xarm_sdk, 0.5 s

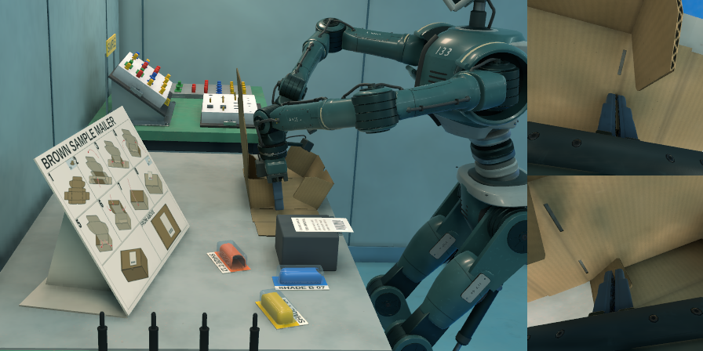R 527 -71 859, 35 20 -92, -3 98 20, 3. L 496 127 816, -15 -1 -99, -3 100 -1, 3. Base. Camera 642 1765 1398, -6 -95 -30, -100 5 4
right.set_servo_cartesian([526.5, -71.1, 859.0, 167.7, 20.2, 177.2])
right.set_gripper_position(22)
left.set_servo_cartesian([496.4, 127.4, 816.1, -179.7, -8.5, -178.2])
left.set_gripper_position(20)
base.move(0.0, 0.0, 0.0)

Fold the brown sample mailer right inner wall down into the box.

right.set_servo_cartesian([481.4, -110.1, 922.5, 170.0, 21.2, 178.4])
right.set_gripper_position(54)
left.set_servo_cartesian([495.2, 129.6, 810.7, -175.3, -9.4, -178.7])
left.set_gripper_position(0)
base.move(0.0, 0.1, 0.0)
